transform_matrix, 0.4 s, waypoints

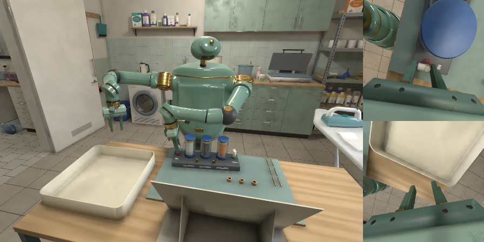R 406 -407 1047, 1 -1 -100, 63 -78 1, 39. L 357 -87 947, -5 23 -97, 99 10 -3, 34. Base. Camera 1211 116 1479, -90 -19 -40, -21 98 0
right matrix: 0.775 0.632 0.013 0.406 0.632 -0.775 -0.005 -0.407 0.007 0.012 -1.000 1.047; gripper: 0.039
left matrix: -0.092 0.994 -0.054 0.357 0.968 0.102 0.231 -0.087 0.235 -0.031 -0.971 0.947; gripper: 0.034
base: 0.000 0.000 0.000

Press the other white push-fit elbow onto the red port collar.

right matrix: 0.775 0.632 0.012 0.406 0.632 -0.775 -0.005 -0.407 0.006 0.012 -1.000 1.047
left matrix: -0.093 0.994 -0.053 0.357 0.968 0.103 0.230 -0.087 0.234 -0.030 -0.972 0.940; gripper: 0.025
